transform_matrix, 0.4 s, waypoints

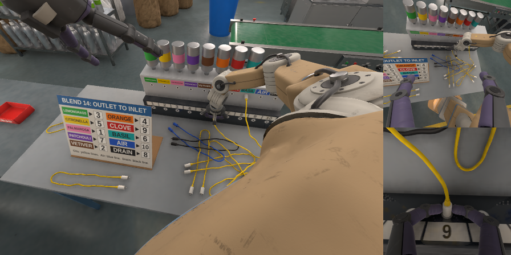R 386 -550 50, 18 -28 -94, 83 56 -1, 15, tips 0 -16 129, 0 15 130. L 366 -166 555, 11 -57 -82, -83 -51 25, 126, tips 0 75 146, 0 -74 147. Base. Head -45 52. Camera 68 -57 706, 43 -43 -79, -71 -71 0
right matrix: -0.532 0.827 0.182 0.386 0.779 0.562 -0.279 -0.550 -0.333 -0.006 -0.943 0.050; gripper: 0.015; thumb: 0.000 -0.016 0.129; index: 0.000 0.015 0.130
left matrix: 0.555 -0.825 0.106 0.366 -0.646 -0.508 -0.569 -0.166 0.524 0.248 -0.815 0.555; gripper: 0.126; thumb: 0.000 0.075 0.146; index: 0.000 -0.074 0.147
base: 0.000 0.000 0.000
head: -0.785 0.909

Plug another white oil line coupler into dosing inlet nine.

right matrix: -0.532 0.827 0.181 0.386 0.779 0.562 -0.279 -0.551 -0.332 -0.007 -0.943 0.050; gripper: 0.026; thumb: 0.000 -0.022 0.130; index: 0.000 0.021 0.131
left matrix: 0.555 -0.825 0.106 0.366 -0.646 -0.508 -0.570 -0.166 0.524 0.247 -0.815 0.555
